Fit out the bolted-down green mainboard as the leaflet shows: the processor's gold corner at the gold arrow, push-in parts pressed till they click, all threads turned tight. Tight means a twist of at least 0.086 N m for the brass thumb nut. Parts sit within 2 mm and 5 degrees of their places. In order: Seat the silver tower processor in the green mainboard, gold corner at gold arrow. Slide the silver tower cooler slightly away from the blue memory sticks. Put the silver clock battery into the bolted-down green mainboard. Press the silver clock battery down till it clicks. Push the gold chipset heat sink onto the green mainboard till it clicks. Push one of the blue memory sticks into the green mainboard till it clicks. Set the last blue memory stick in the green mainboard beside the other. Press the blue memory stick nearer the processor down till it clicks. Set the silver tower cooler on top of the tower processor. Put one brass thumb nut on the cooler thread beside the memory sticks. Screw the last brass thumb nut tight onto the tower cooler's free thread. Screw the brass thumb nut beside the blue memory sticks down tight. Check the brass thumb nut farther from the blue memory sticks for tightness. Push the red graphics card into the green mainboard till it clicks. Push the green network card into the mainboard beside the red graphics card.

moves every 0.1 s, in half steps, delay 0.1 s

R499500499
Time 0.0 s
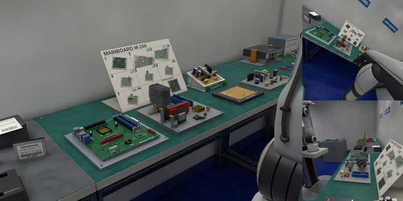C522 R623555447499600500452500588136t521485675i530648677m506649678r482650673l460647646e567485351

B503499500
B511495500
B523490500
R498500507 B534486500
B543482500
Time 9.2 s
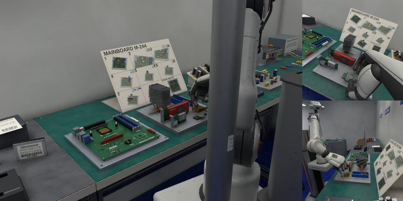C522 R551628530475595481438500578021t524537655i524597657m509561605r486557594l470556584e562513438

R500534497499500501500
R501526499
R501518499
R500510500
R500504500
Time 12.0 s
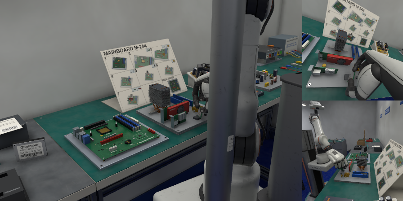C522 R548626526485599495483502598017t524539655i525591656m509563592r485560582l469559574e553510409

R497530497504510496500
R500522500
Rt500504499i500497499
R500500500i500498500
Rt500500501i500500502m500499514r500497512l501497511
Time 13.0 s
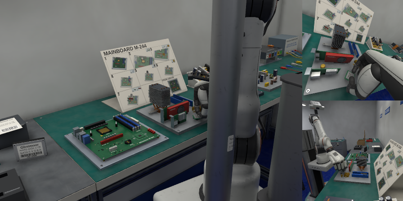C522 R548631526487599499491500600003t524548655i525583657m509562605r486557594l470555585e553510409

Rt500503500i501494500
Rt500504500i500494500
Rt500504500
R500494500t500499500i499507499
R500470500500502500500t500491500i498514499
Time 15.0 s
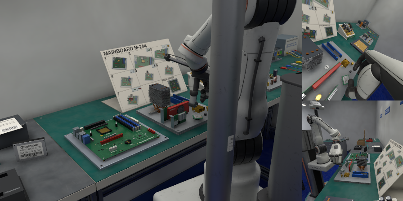C522 R548619525493600504570502571021t524537655i524597657m509562606r486557594l470555585e558511406

R497496497497562497500
R497496497496562498500
R497496494496562498500
R497496494497562500500
R496502496499558501500
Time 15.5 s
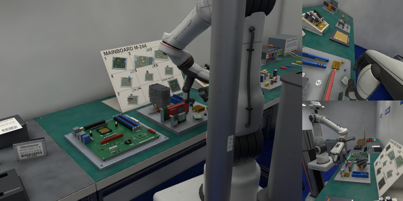C522 R547617524497600507598501520021t524537655i524597657m509562606r486557594l470555585e552510423

R497518497497548500500
R500536497497536500500
R500544497499520501500
R500538497
R500520497
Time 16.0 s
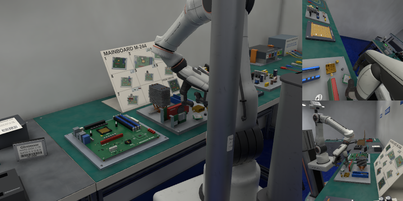C522 R547623524500600507599501487021t524537655i524597657m509562606r486557594l470555585e548512433

hold
R501498499500500500500
hold
hold
R499514499
R497530497
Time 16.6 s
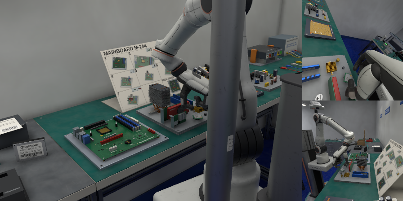C522 R547626524499600507599502487021t524537655i524597657m509562606r486557594l470555585e547512435

R499532499
R500526500
R500518500
R501510499
R501504499
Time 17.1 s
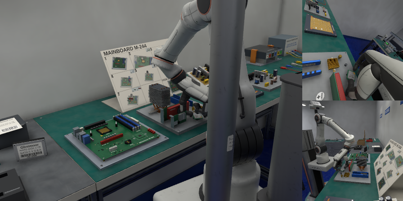C522 R547633524500600507599501487021t524537655i524597657m509562606r486557594l470555585e546513438

hold
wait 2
Rt501508500i501495500
hold
Rt500506500i500495500
Rt499498499i500499499
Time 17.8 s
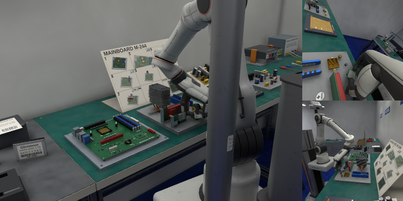C522 R547633524499600507599502487015t525542655i524594657m509562606r486557594l470555585e546513439

Rt500500498i501496498m500500497r500500498l500501498
Rt500502498m500499495r500500496l501500496
Ri500496499r500500496l501501496
Rt500504499m500500495r500500496l501501496
Rm500500495r500501496l501501496
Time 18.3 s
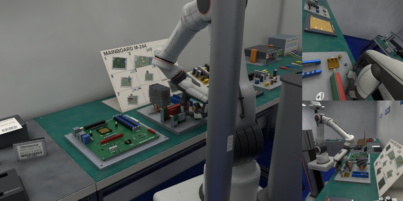C522 R547633524499600507599502487016t524540654i524593657m509562600r486557589l470556580e546513439

Rm500500496r500501496
Rm500500496r500501496l500501497
Rm500500496r500501496l500501497
hold
Rm500501497r500502498l500501498
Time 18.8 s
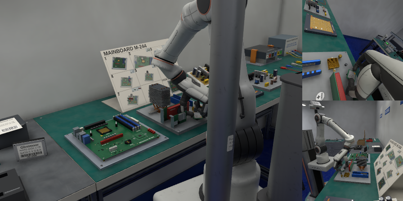C522 R547633524499600507599502487016t524540655i524593657m509562593r486559583l470558575e546513439

hold
hold
R501472499
R500444500
R493418498
R485406495500504500500
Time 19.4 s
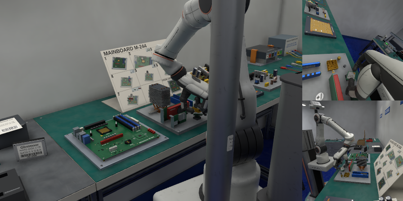C522 R546625524499600507599502487016t524540655i524593657m509563591r486560582l469559574e548512433

R466406490500510500500
R445416488500516500500
R423436484499520499500
R407458479499524499500
R400482477499528499500
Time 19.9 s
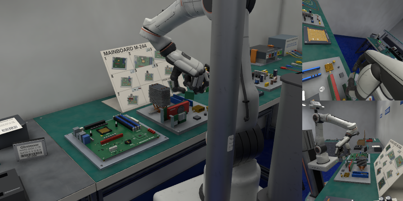C522 R532603521501600508597501474016t524540655i524593657m509563591r486560582l469559574e546512433

R396496476500528500500
R396506476499528501500
R395508474499528501500
R395510474501528501500
R395512474501528501500
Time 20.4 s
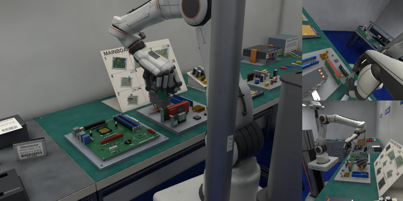C522 R504603514505600508586500449016t524540655i524593657m509563591r486560582l469559574e532517444

R395510474500528503500
R396510476500528503500
R396510476503528503500
R398510474503528503500
R398516474503528503500
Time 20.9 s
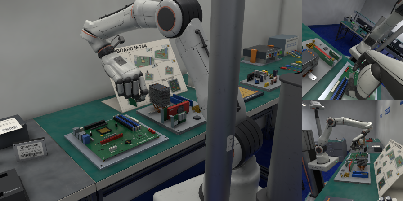C522 R476606507508599508570500428016t524540655i524593657m509563591r486560582l469559574e517526453

R402526476501526501500
R416546479501522501500
R434564484501518504500
R458572490501512504500
R479570495
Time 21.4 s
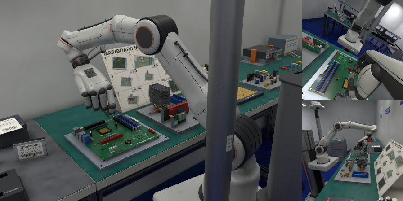C522 R454618501511599507553500415016t524540655i524593657m509563591r486560582l469559574e504538459

R494556497
R499540499
R501522499
R503506500500502503500
hold
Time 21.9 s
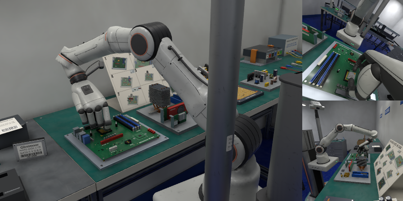C522 R452630501510599508552501415013t524542654i525591656m509563591r486560582l469559574e502540460

Rt500502500i500498500r499500499
Rt500499501i500499501m500499514r500497512l501497511
Rt500502501i500496501
Rt500503501i500496501m500500511
Rt500504500i501495500
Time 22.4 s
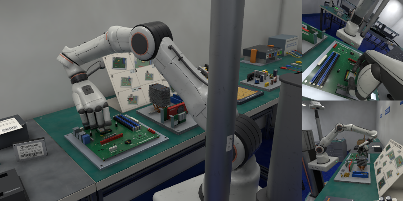C522 R452630501509599507551501414009t524544654i525588657m509561602r486557591l470556583e502540460

Rt500504500i501495500
Rt500503500i501495500
Rt500503500i500495500
Rt500503500i500495500
Rt500504500i500495500
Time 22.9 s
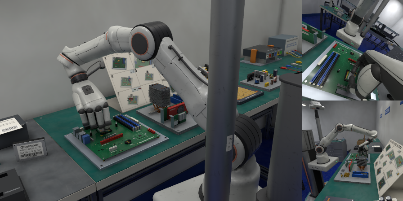C522 R452630501509599507551502414000t524550655i526580657m509562605r486557594l470556585e502540460

Rt500504500i501495500
R501498499499500501500t500498500i499506499
R500498497496502504500t500491500i499513499
R500498497493504510500t500485501i498518499
R499500499490504512500
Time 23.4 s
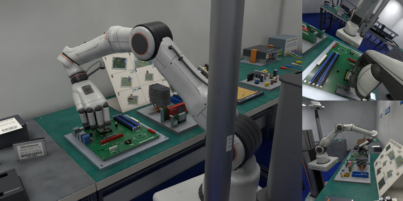C522 R451630501507600505550501414006t524547655i525586656m509562605r486557594l470556585e503540461

R497502497488504511500t500493500
R499510496493502507500
R501514499
hold
hold
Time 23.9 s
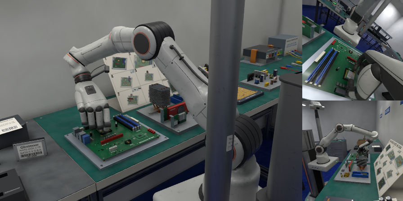C522 R450632500501600498549498413020t524537655i524595656m509562605r486557594l470556585e504540462

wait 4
R504498499
hold
hold
Rt500503499
Rt500507499i500496500
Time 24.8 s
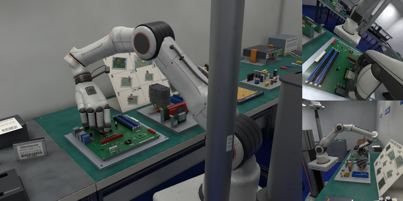C522 R450632500501600499549498413020t524537655i524595656m509562605r486557594l470556585e504540462

Rt500506500
Ri500496500
Ri500496500
Rt500501500i501495501
Rt500502500
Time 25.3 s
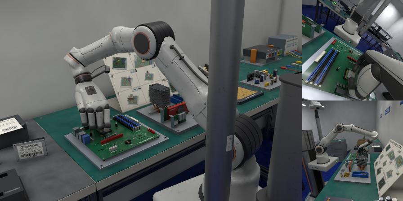C522 R450632500501600499549498413011t525544655i525590656m509562605r486557594l470556585e504540462

Rt500499499i500499499l500500499
Rt500501498i500498498m500500496r500500496l500500497
Rm500499495l501500496
Rt500504499i500496499r500500496l501501496
Rm500500495r500500496l501501496
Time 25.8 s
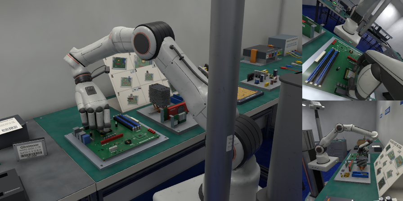C522 R450632500501600499549498413011t524543654i525589656m509561601r486557590l470556581e504540462

Rm500500496r500500496
Rm500500496r500501496l500501497
R501500499500492500500m500501497
R500500497500480500500
R501500499500480500500r499502498l500500499
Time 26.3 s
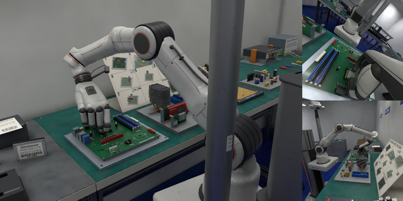C522 R450632500501600499552498415011t524543655i525589657m509562595r486558585l470558577e503540462

R506500500500486500500
R508500503
R508500503
R508500503
R508500503
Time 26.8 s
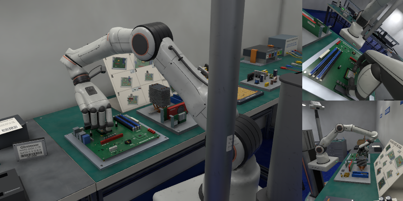C522 R451632500501600499560498420011t524543655i525589657m509562595r486559583l469558576e503540461

hold
hold
hold
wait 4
Rt500502500i500498499
Rt500501500i500499500
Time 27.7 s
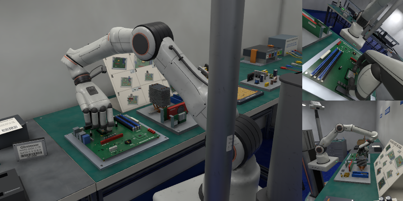C522 R452632501501600499560498420011t524543655i525589657m509562595r486559583l469558576e503540461

Rt500499500i500501500
R503498500t500498500i500502500
Rt500497500i500503500
Rt500497500i500503500
Rt500496500i500503500
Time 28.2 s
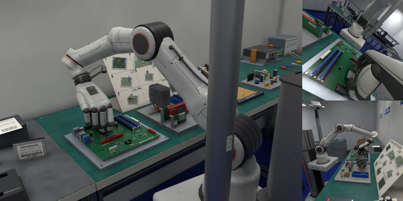C522 R452632501501600499560498420015t524541655i525591657m509562595r486559583l469558576e503540461

hold
hold
hold
R501496499
R501482499
R503468500t500501500i499501500m500500503r500499503l500499502
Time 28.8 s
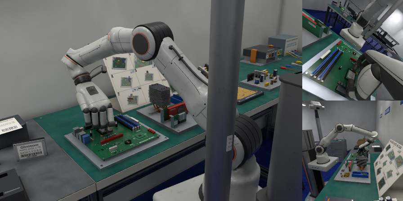C522 R452632501501600499560498420019t524538655i525594657m509562595r486559583l469558576e503540461

R504458499m500499507r500498506l501498504
R501462499m500500508r500498507l501498504
R501476499m500500506r500499506l501498504
R503492500500500500500m500500504r500500503l501500502
Rr500500503l501500503
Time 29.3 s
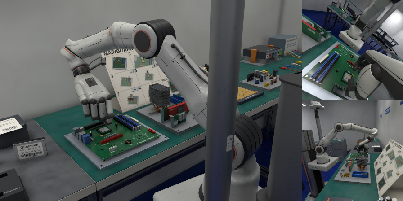C522 R452624501501600499560498420018t524538655i524595657m509562603r486557591l470555582e505538460

hold
Rl500500502
hold
hold
R504474499500498500500t500497500i500503500
R508448503500494500500t498492503i498508503
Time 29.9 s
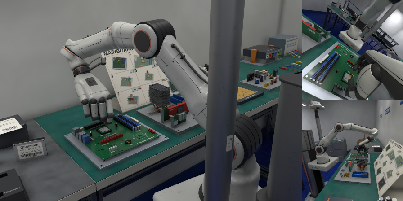C522 R452623501501600499560498420018t524538655i524595657m509561605r486557594l470555584e505538460

R525436518500482500500t494488512i498510510
R545440535500466500500t496491511
R562450549500452500500i499505507
R574464557500444500500t501499502
R578472561500442500500t501499501
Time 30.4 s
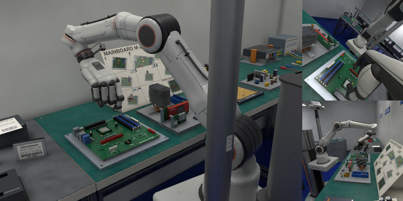C522 R460609508500600499577500436036t520526666i522606667m509562605r486557594l470555584e509534458

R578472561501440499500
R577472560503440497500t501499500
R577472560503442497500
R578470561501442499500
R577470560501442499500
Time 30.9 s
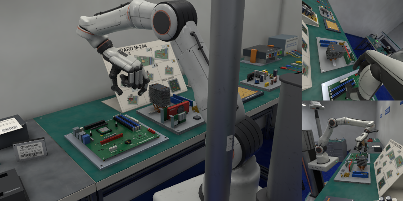C522 R482602527499600498600501493038t522525667i521608669m509562605r486557594l470555584e523523451

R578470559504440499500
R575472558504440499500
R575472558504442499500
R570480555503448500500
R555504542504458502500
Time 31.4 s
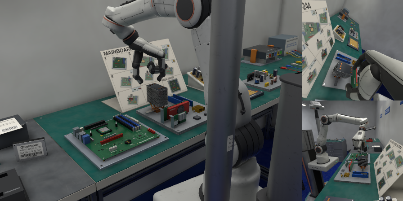C522 R502595544499600498589501546038t522525667i521608669m509562605r486557594l470555584e538515442

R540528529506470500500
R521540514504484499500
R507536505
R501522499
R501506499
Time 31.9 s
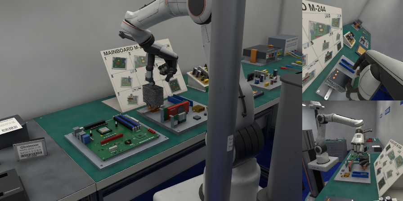C522 R509602549499600499578501562038t522525667i521608669m509562605r486557594l470555584e540514440

hold
R501498499
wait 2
R494486500
R487476501
R479486503
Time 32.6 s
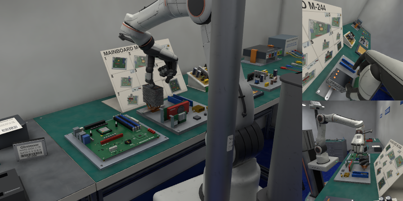C522 R508601549499600500579501562038t522525667i521608669m509562605r486557594l470555584e540514440

R473506506
R473514506
R479514503
R490506501
hold
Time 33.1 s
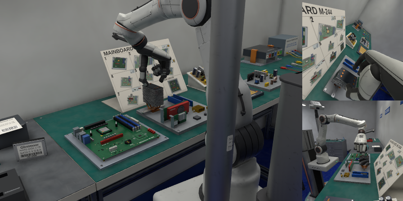C522 R501602551500600500578500562038t522525667i521608669m509562605r486557594l470555584e536516444

hold
hold
hold
R501520499
R501540499
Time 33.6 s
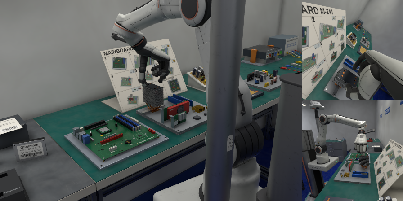C522 R501602551499600500578500562038t522525667i521608669m509562605r486557594l470555584e536516444

R501546499
R501536499
R501526499
R501516499
R501506499
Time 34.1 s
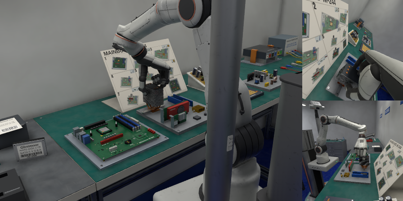C522 R501613551499600500578500562038t522525667i521608669m509562605r486557594l470555584e535517446

hold
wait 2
Rt501505491i501495491
hold
Rt501504491i501496491
Rt501503494i501496495
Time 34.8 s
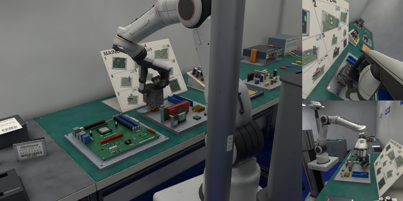C522 R501613551499600500578501562031t522530659i522603660m509562605r486557594l470555584e535517446

Rt501503496i501496497
Rt500499502i501496499
Ri500499500
Rt500505501i501495499m500500499r500500498l501501499
Rt501512497i502490496m500500496r500500496l501501497
